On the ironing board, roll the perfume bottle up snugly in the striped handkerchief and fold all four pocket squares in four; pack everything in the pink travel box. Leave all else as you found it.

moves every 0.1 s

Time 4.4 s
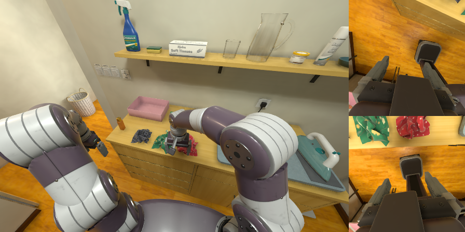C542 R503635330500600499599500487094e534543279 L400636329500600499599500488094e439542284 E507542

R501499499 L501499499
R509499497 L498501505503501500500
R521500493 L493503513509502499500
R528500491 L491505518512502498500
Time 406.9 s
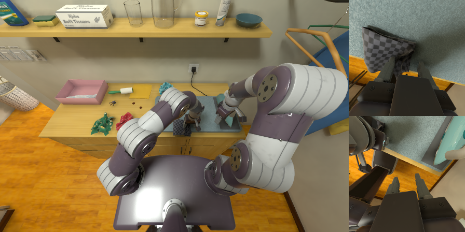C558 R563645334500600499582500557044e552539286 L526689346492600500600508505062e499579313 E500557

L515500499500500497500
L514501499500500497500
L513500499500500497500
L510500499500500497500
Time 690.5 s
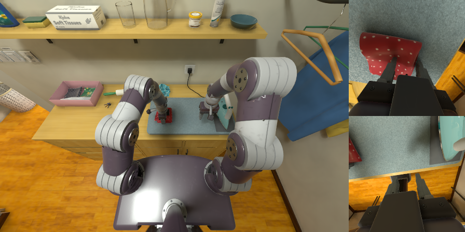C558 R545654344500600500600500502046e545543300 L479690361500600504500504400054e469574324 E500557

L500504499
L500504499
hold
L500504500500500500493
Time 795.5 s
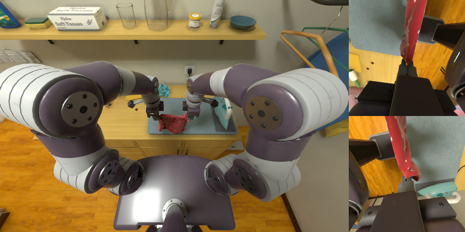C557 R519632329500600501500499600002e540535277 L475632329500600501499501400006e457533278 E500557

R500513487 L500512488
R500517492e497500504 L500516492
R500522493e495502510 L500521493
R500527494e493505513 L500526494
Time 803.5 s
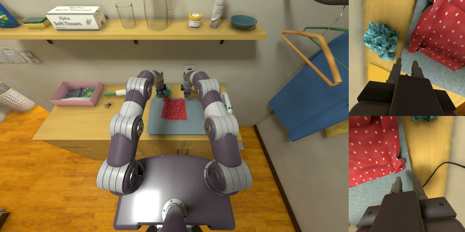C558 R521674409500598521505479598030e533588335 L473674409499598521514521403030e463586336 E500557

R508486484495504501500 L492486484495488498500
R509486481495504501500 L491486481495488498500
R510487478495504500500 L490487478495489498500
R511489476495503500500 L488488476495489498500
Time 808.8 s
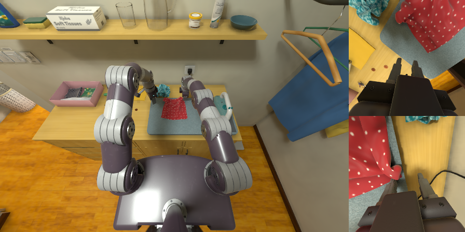C558 R519688419500596529500471596058e532605339 L461665386500600506550505414030e456566327 E500557

R500496505503500500500
R500496505503500500500
R500497505503500500500
R500497506
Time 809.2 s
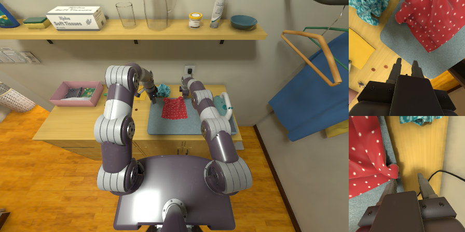C558 R519686422500595532500468595058e532606339 L461665386500600506550505414030e456566327 E500557

R500497506502500500500
R501497505503500500500
R501498505503500500500
R500497505503500500500
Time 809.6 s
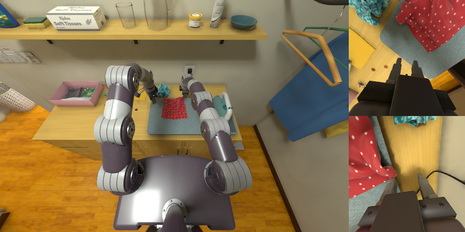C558 R519686425500594535500465594058e532609339 L461665386500600506550505414030e456566327 E500557

R500498506503500500500
R500498506503500500500
R501499505
R501498503502500500500
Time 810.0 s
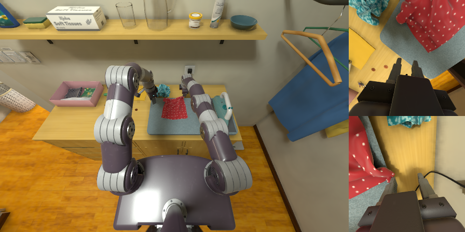C558 R519685428500592538500462592058e532615340 L461665386500600506550505414030e456566327 E500557

hold
hold
hold
hold
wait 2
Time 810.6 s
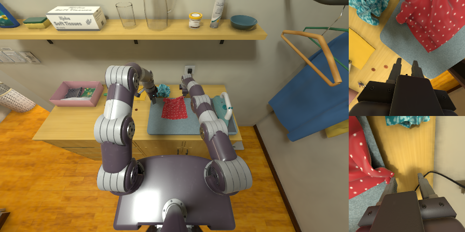C558 R519685429500592539500461592058e532615340 L461665386500600506550505414030e456566327 E500557

R501498496
hold
hold
hold
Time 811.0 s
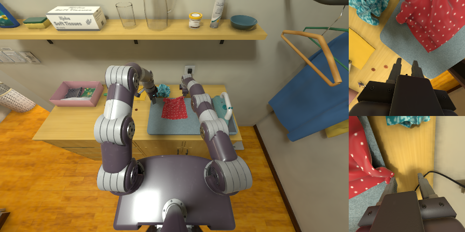C558 R519685428500592539500461592058e532613340 L461665386500600506550505414030e456566327 E500557

hold
R505490496498500500492
R509481494497500500500
R511481492496500500500
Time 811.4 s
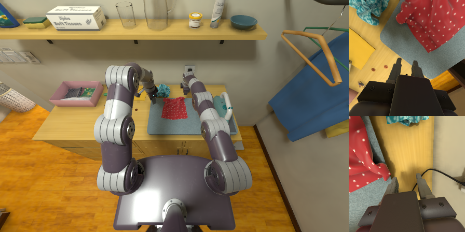C558 R521681427500593537500463593050e533610340 L461665386500600506550505414030e456566326 E500557

R511487490496500500494
R511494485495500500500
R510500479494500500500
R509506472493500500500
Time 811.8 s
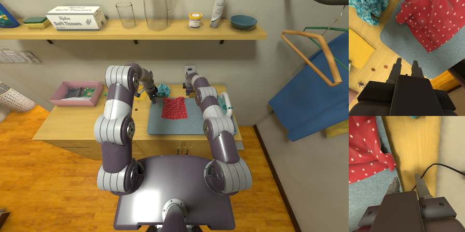C558 R526679421500596530500470596044e535601339 L461665386500600506550505414030e456566326 E500557

R508508470493500500500
R505505479495500500500
hold
hold
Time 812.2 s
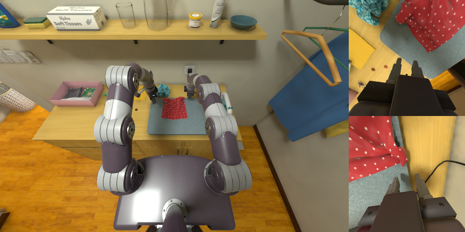C558 R527682414500597524500476597044e536595338 L461665386500600506550505414030e456566327 E500557

R500500499
L501500500500501500510
L503502505501505501500
L505504512502509501500
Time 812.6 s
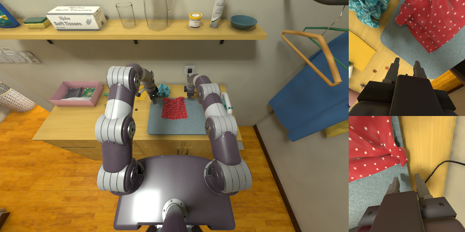C558 R527682414500597524500476597044e536595338 L462666388500600506546506411040e457567327 E500557

L506506515503511501500
L506507515503512501500
L506508515504512501500
L506508515504511501500
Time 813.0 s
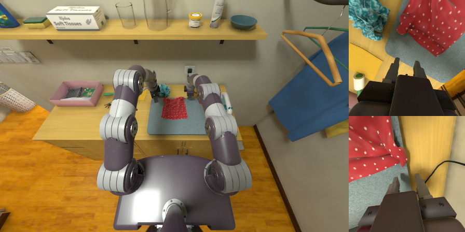C558 R527682414500597524500476597044e536595338 L464670395500599511530510405040e458573331 E500557

L506509515503511502500
L506510514503511502504
L506511514504510501500
L506512515504509501500
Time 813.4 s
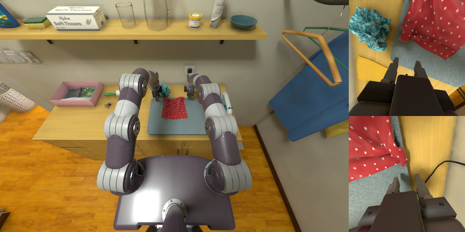C558 R527682414500597524500476597044e536595338 L467675402500599515514515402044e460580334 E500557

L506513515504508501500
L506514514504507501500
L506516514504507501500
L505515513503507501500
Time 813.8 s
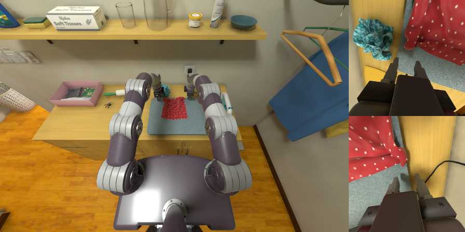C558 R527682414500597524500476597044e536595338 L469681408500598519503519402044e461589337 E500557

L503509507502505501500
hold
hold
hold
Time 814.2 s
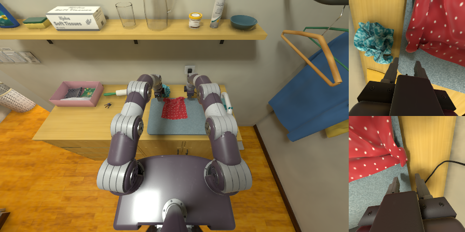C558 R527682414500597524500476597044e536595338 L470683410500598520500520402044e461592338 E500557

hold
R500499497 L500500497 B502500500
R500499494 L500500495 B504500500
R500499492 L501499492 B507500500
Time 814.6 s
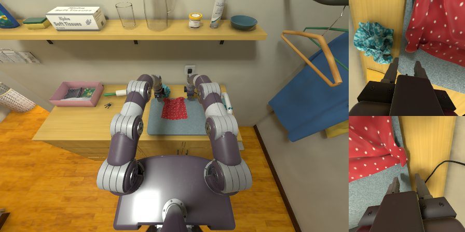C558 R527682413500597524500476597044e536594338 L470683409500598521500521402044e461591338 E500557

R501499489 L501499489 B510500501
R501499487 L501499487 B512500501
R501499486 L500499486 B514500501
R500499484 L500499485 B515500501
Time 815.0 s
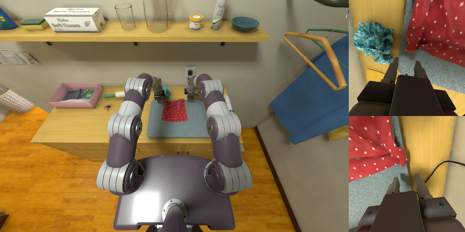C558 R528682408500597524500476597044e536589335 L470683403500598521500521402044e462586335 E500557

R500499484 L501499485 B515500501
R501499485 L501499485 B513500500
R501498486 L501498487 B512500500
R501498488 L501498488 B511500500
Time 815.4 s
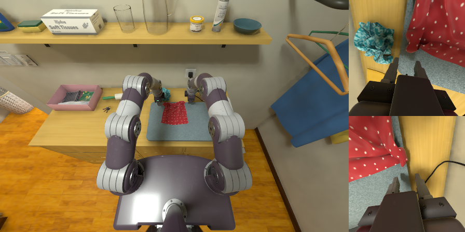C558 R528682402500597524500476597044e536583333 L470683398500598521500521402044e462582333 E500557

R500499491 L500499491 B508500501
R500500494 L500500494 B505500501
hold
hold
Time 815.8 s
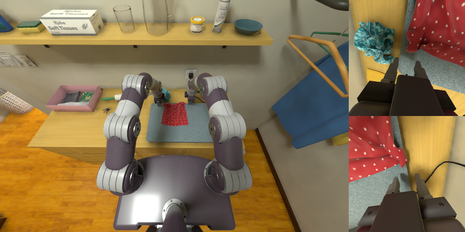C558 R528682400500597524500476597044e536582332 L471683396500598520500520402044e462580332 E500557

hold
R494502499497500500490 L506502500497500500494
R488505500494500500500 L511505501495500500500
R488507501493500500500 L511507501493501500500
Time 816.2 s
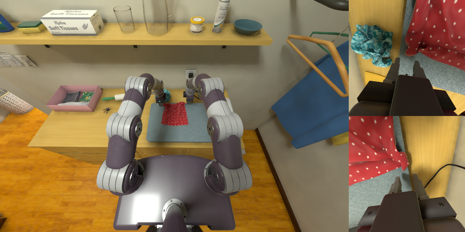C558 R525683401500598518500482598034e535585334 L473685397500599515500515401038e464583334 E500557

R491507500494500500500 L508506500493501500500
R494507499495500500500 L506505499495500500500
R497507498496500500500 L504505498497500500500
R498507498496500500500 L503506498497500499500
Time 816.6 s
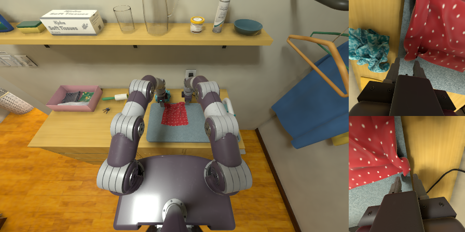C558 R523687400500599511500489599034e533591336 L476687397500600508499508400038e465589336 E500557

R498508498496500500500 L502506499497500499500
R499508499497500500500 L501506499497500500500
R499508499497501500500 L501506498
L501503498499500500500
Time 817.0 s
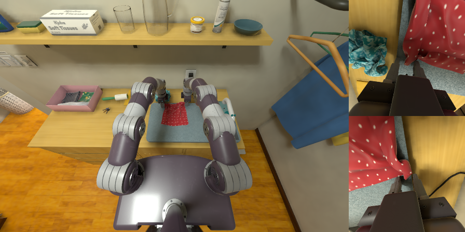C558 R522690400500600505501495600034e533597338 L476690396500600504499504400038e465593337 E500557

R500500498
hold
hold
hold
hold
